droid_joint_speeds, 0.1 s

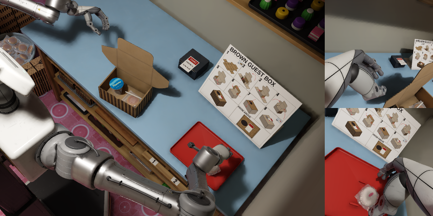R joints 61 92 -106 111 17 -28 99, 556 -512 894, 0 0 -100, 98 -18 0, 84, tips 11 1 133, 25 101 135, 7 101 135, -12 102 131. L joints 69 86 -91 121 46 -9 100, 622 241 1064, 0 -71 -71, -100 0 1, 27, tips 15 -29 134, 25 -72 135, 6 -73 135, -11 -73 131. Torso joints 772. Base. Camera -54 -621 2213, 42 29 -86, 67 -74 8

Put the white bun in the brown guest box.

[-0.70, -0.31, 0.43, -0.36, -0.85, -0.07, 0.77, 0.19, 0.000, 0.000, 0.000, 0.000, 0.000, 0.000, 0.000, 0.000, 0.000, 0.000, 0.000, 0.000, 0.00, -0.01, 0.00, -0.01, 0.00, 0.00, 0.00, 0.74, 0.000, 0.000, 0.000, 0.000, 0.000, 0.000, 0.000, 0.000, 0.000, 0.000, 0.000, 0.000, 0.002, 0.000, 0.000, 0.00]
